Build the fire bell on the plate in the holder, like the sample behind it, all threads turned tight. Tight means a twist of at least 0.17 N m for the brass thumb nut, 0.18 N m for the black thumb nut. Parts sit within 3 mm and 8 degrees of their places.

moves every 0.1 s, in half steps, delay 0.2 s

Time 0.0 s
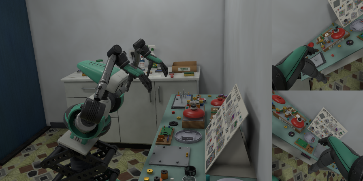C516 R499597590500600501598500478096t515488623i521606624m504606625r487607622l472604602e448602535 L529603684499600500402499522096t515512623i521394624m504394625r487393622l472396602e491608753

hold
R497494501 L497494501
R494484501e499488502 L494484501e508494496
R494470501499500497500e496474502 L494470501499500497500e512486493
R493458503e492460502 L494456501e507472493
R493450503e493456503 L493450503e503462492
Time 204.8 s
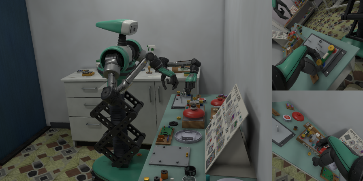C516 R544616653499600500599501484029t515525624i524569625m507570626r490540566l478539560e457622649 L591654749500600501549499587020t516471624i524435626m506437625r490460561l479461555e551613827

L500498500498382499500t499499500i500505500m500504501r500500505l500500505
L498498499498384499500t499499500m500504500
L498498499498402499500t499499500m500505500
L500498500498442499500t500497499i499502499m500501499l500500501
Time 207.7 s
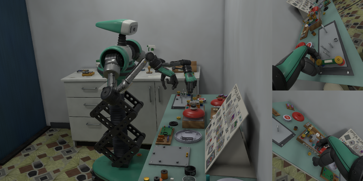C516 R544616653499600500599501484029t515525624i524569625m507570626r490540566l478539559e457622650 L591654749499600501465499594021t515472624i524436626m506435626r490460564l479461557e542620844

L502500501500486500500t501490497i499505498m500506497r500500499
Lt503480493i498509497m499510495r500500497l500500497
L502500501500514500500t503473490i497512496m499514494
L502498501500542500500r500500497
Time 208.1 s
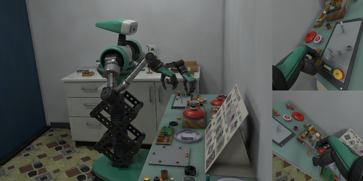C516 R544616653499600500599501484029t515525624i524569625m507570626r490540566l478539560e457622649 L591654749500600500438500578018t515471624i524439625m506436626r490460566l479461559e541621844

L503498502500564500500i498513496r500500497l501499498
L503500502500574500500i498513495l501499498
L504498501500576500500r500500497l501499498
L504498501500576500500t498475490m500511495r500500497l500500498
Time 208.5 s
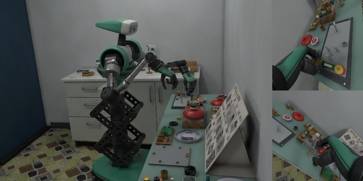C516 R544616653499600500599501484029t515525624i524569625m507570626r490540566l478539560e457622649 L591654749499600501464499593015t518468624i524439626m505438625r490460562l479460556e543618843

L506500499500576500500
L506498499498576499500t495476491i498515495r500499497l500500498
L505498496498576499500
L505500496500576500500t493476491l500499498
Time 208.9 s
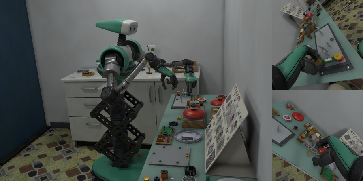C516 R544616653499600500599500484029t515525624i524569625m507570626r490540566l478539560e457622649 L591654749500600501509499600015t520468624i523438625m505439625r490460559l479460553e547616838

L505498496500560500500
L505498496500534500500t490476490m500509496r499499499
hold
hold
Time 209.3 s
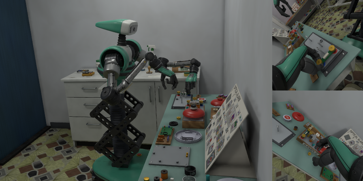C516 R544616653500600500599500484029t515525624i524569625m507570626r490540566l478539560e457622650 L592654749500600501554499584014t522468624i523437626m505440624r490459557l479459551e551613826

Lt488476490r500498499
L501498498t494488496i499508497m500504498r500499500
L497500501498504499500t501500500i500501500m500501500r500501500
L497500501t500501500i500499500m500499500r500501500
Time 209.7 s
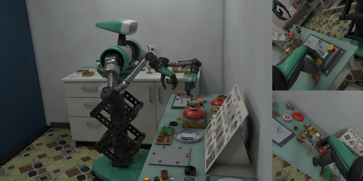C516 R544616653500600500599500484029t515525624i524569625m507570626r490540566l478539560e457622650 L592654749500600501558499582015t522468624i523437626m505440625r490457556l478459551e552612825

L497500501500502500500t500501500i500498500m500498500
L499500502500472500500t499502500i500498500m500497500
L499500502500426500500t499502500i500497500m500497500
L498500503500392500500t496505500i500495500m500495500r500501504l500500502
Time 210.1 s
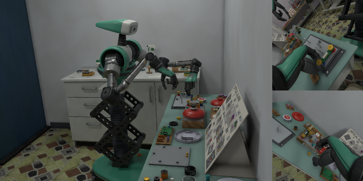C516 R544616653499600500599501484029t515525624i524569625m507570626r490540566l478539560e457622649 L591654749500600501558499582019t523470624i523435626m505438625r490458556l478459551e552613825

L496498502500382500500t495504500i500497499r500501503l500501503
L497498501498380499500t493496500i500507499m501504500r500501509l501502508
L497498498498382499500t495495500i500506499m501504500
L498498496497400501500i500504500m501504500
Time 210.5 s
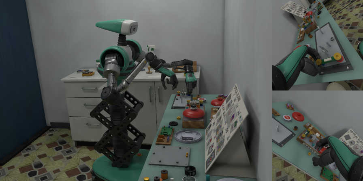C516 R544616653499600500599501484029t515525624i524569625m507570626r490540566l478539560e457622650 L591654750500600502478498598025t518474624i524433625m506434625r490459561l478460555e544618842

L501498498497442501500i500498500m500499500
Lt501492498i499503499m500505498
Lt503482494i499508497m499509496r500500497l500500498
L500500500500510500500t503474490i498513496m499513494
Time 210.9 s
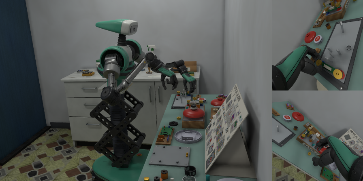C516 R544616653499600500599501484029t515525624i524569625m507570626r490540566l478539560e457622649 L591654749500600500437500578020t515470624i524436625m506436625r490460566l479461559e541621844

L500500500501536498500m499512495r500500497l501500497
L502498501501560498500r500500497
L503498499500572500500t501476491i498512496l501499498
L503500499499576502500t498477491r500500497l500500498
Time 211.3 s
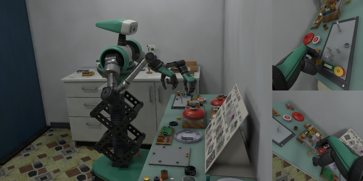C516 R544616653499600500599501484029t515525624i524569625m507570626r490540566l478539560e457622650 L591654749500600501456499590015t518468624i523437625m505438624r490460562l479461556e542619844

L501500498500576500500i499513496m500509496l500500498
L504498498500576500500t493477491r500499497l500500498
L502498497500576500500
L504498498500576500500t489477491m501507497r500499498l500499498
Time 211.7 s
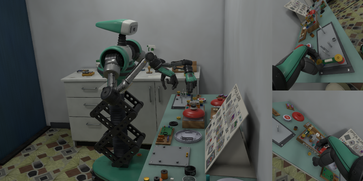C516 R544616653499600500599501484029t515525624i524569625m507570626r490540566l478539560e457622649 L592654749500600501506499600014t523468624i524437625m505440624r490459559l479460554e546616838

L503500495500576500500
L503498495500564500500t488477490r500499498
L503498495498538499500
Lt485477490m500506497l500499499
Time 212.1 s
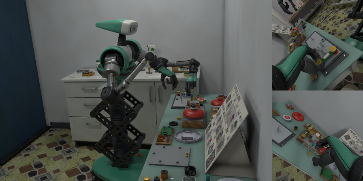C516 R544616653499600500599500484029t515525624i524569625m507570626r490540566l478539560e457622649 L592654749499600500549500587014t524468624i524437625m506441624r490459557l479459552e550614830

Lt493477491i498515495m500504498r499499499
hold
L499500502503500499500t506484495i497518494m500505499
L499500504t512488496i497513495m499507497
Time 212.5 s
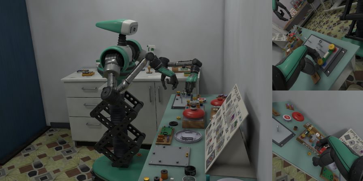C516 R544616653499600500599501484029t515525624i524569625m507570626r490540566l478539560e457622649 L592654748499600499558501581004t505459620i524437625m506444622r490458556l478459551e552612825

L499500509503502499500t511494499i498509497m499505498r500500501l500500501
L495502511501504498500t508507503i499500500m500496501r501503503l500501503
Lt506518505i500493500m500489502r500502506l500501505
L496504509502494501500t506521505i500492500m500489502r500502508l501502507
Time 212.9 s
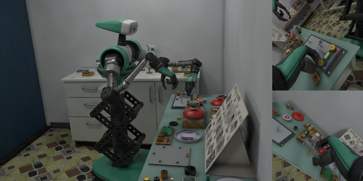C516 R544616653499600500599501484029t515525624i524569625m507570626r490540566l478539560e456622649 L592654748500600500559500580000t506455619i523439625m506443623r490458557l478459552e552612825

L498504511503456502500t508523505i501492500r500500507
L498508511503412502500t511521505i500496501l501501503
L497506508500384500500t511513502i500499500m500499500
L498500503498380499500t503497500m500501500l500500501
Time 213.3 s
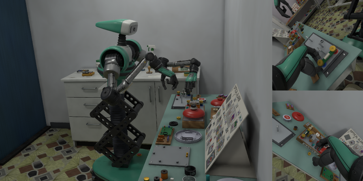C516 R544616653499600500599501484029t515525624i524569625m507570626r490540566l478539560e457622650 L591654749499600501534499594031t514478624i524431625m506432625r490460565l479461559e549615832

L496498499498380499500t499490499i500505500m500505500e463528552
L497498498500382500500t497491499i500504500
L499498497498410499500t498494500i500504500m500505500
Lt499496500i500505500m500505500
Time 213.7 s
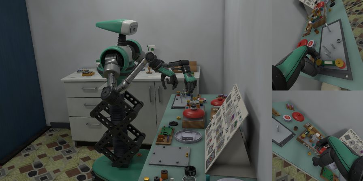C516 R544616653499600500599501484029t515525624i524569625m507570626r490540566l478539560e457622650 L591654749499600501463499593026t516475624i524433625m506435625r490460566l478461560e543619843

Lt500501500m500505500
L501500503500498500500i500505500m501500500
L502500501500516500500i500505500
L501500503502544501500t500497500i500501500m500503499
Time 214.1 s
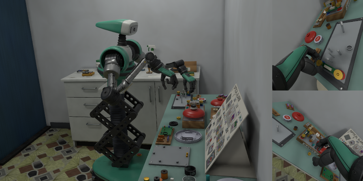C516 R544616653499600500599501484029t515525624i524569625m507570626r490540566l478539560e457622649 L591654749500600500437500578020t515474625i524438626m506438626r490460566l478461560e541622843

L502500501501566498500t501486497i499505498m499508497r500500498l501500498
L503500502500574500500t501477493i498510496m499512495r500500497
L502500501500576500500t502473490i497515494m499513494l501500497
L503500499500576500500t500475491m499511495r500500497
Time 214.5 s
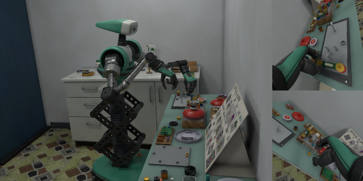C516 R544616653499600500599501484029t515525624i524569625m507570626r490540566l478539560e457622649 L591654749500600501471499596016t517471624i524438626m506441625r490460564l479461558e543619843

L503500499500576500500t498475491i498518494r500500497l501500497
L503498499500574500500t495475491i498518493r500500497
L504498498500574500500t493476491m501507497r500500497l500500498
L502498497500576500500t490477491r500500497l500500498
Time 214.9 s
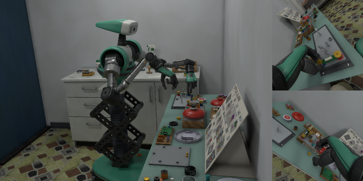C516 R544616653499600500599501484029t515525624i524569625m507570626r490540566l478539560e457622649 L592654749500600501517499599012t523468624i524438626m505444624r490460561l479461556e547617837

L501498496500558500500t487477491i497519493l500500498
L499498497500530500500t484478491m500504498r500499498l500499498
Lt482477491m500503499
L499498502
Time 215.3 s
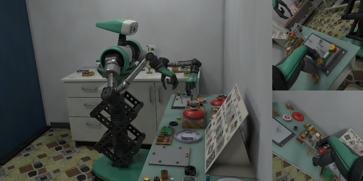C516 R544616653499600500599501484029t515525624i524569625m507570626r490540566l478539560e457622649 L592654748499600500557500582011t527468624i524437626m506447623r491460558l479460553e552613825

Lt481477490r499499499l500499499
hold
Lt490483494i498514495m500502498r500499499
L497498501500500500500t496495499i499504499m500501500r501500500
L496498502500498500500t500501500i500499500m500499500r501501501l500501501
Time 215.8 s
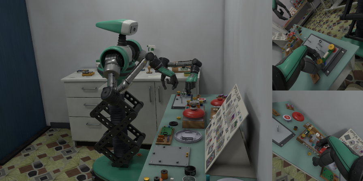C516 R544616653499600500599501484029t515525624i524569625m507570626r490540566l478539560e457622649 L592654748500600500557500582011t526468624i524437626m505447624r490459557l478459551e552613825

L496498502500496500500t500501500i500499500m500498500r500501501
L496500502500496500500t499502500i500498500m500497500
Lt498502500i500498500m500497500
Lt496507500i500495499m500490500r500500502l501500501
